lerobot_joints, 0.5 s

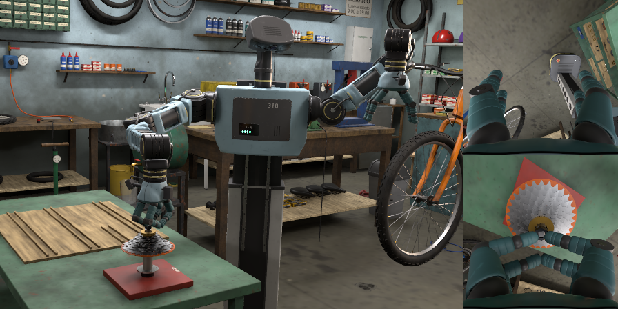R joints 73 35 -70 61 -107 92 49, 593 -280 146, 0 0 -100, -90 45 0, 7, tips 19 -11 108, 19 12 109, -19 6 108, -19 -6 107. L joints 12 128 10 107 133 -99 110, 352 369 444, 0 0 -100, 0 -100 0, 112, tips 19 66 131, 19 -66 131, -19 -66 131, -19 66 131. Torso joints 719. Base. Camera 1946 -56 595, -98 -2 -17, -3 100 4
{"right_j1.pos": 73.1, "right_j2.pos": 35.2, "right_j3.pos": -70.0, "right_j4.pos": 60.6, "right_j5.pos": -106.9, "right_j6.pos": 91.8, "right_j7.pos": 49.1, "right_grip.pos": 6, "right_thumb_x.pos": 18.6, "right_thumb_y.pos": -10.7, "right_thumb_z.pos": 108.4, "right_index_x.pos": 18.6, "right_index_y.pos": 12.4, "right_index_z.pos": 108.5, "right_middle_x.pos": -18.6, "right_middle_y.pos": 6.2, "right_middle_z.pos": 107.7, "right_ring_x.pos": -18.6, "right_ring_y.pos": -6.4, "right_ring_z.pos": 107.4, "left_j1.pos": 11.6, "left_j2.pos": 127.7, "left_j3.pos": 10.3, "left_j4.pos": 106.8, "left_j5.pos": 132.8, "left_j6.pos": -98.5, "left_j7.pos": 109.7, "left_grip.pos": 100, "left_thumb_x.pos": 18.6, "left_thumb_y.pos": 66.1, "left_thumb_z.pos": 131.1, "left_index_x.pos": 18.6, "left_index_y.pos": -66.1, "left_index_z.pos": 131.0, "left_middle_x.pos": -18.6, "left_middle_y.pos": -66.1, "left_middle_z.pos": 131.0, "left_ring_x.pos": -18.6, "left_ring_y.pos": 66.1, "left_ring_z.pos": 131.1, "t1.pos": 718.8, "forward.pos": 0.0, "left.pos": 0.0, "turn_left.pos": 0.0}

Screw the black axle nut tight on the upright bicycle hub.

{"right_j1.pos": 72.0, "right_j2.pos": 33.7, "right_j3.pos": -65.9, "right_j4.pos": 55.2, "right_j5.pos": -110.3, "right_j6.pos": 92.4, "right_j7.pos": 114.7, "right_grip.pos": 0, "right_thumb_x.pos": 18.5, "right_thumb_y.pos": -8.2, "right_thumb_z.pos": 107.1, "right_index_x.pos": 18.6, "right_index_y.pos": 7.7, "right_index_z.pos": 105.9, "right_middle_x.pos": -18.6, "right_middle_y.pos": 3.7, "right_middle_z.pos": 106.0, "right_ring_x.pos": -18.6, "right_ring_y.pos": -4.2, "right_ring_z.pos": 106.0, "left_j1.pos": 11.4, "left_j2.pos": 127.7, "left_j3.pos": 10.3, "left_j4.pos": 106.7, "left_j5.pos": 132.8, "left_j6.pos": -98.5, "left_j7.pos": 109.6, "left_grip.pos": 100, "left_thumb_x.pos": 18.6, "left_thumb_y.pos": 66.1, "left_thumb_z.pos": 131.1, "left_index_x.pos": 18.6, "left_index_y.pos": -66.1, "left_index_z.pos": 131.0, "left_middle_x.pos": -18.6, "left_middle_y.pos": -66.1, "left_middle_z.pos": 131.0, "left_ring_x.pos": -18.6, "left_ring_y.pos": 66.1, "left_ring_z.pos": 131.1, "t1.pos": 718.8, "forward.pos": 0.1, "left.pos": 0.0, "turn_left.pos": 0.0}
